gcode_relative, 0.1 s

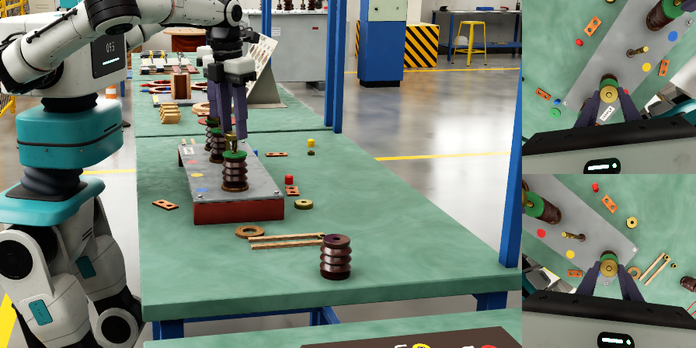R 459 -82 190, 6 7 -100, 77 -64 0, 43. L 377 145 189, 0 0 -100, -42 -91 0, 42. Base. Camera 761 -1531 532, -16 95 -28, 99 17 0

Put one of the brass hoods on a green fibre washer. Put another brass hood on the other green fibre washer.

T1 G91 G1 X-0.6 Y-0.1 Z-9.7 A0.0 B0.0 C0.0 S34.6
T2 G91 G1 X-0.4 Y-0.5 Z-10.6 A0.0 B0.0 C0.0 S34.6
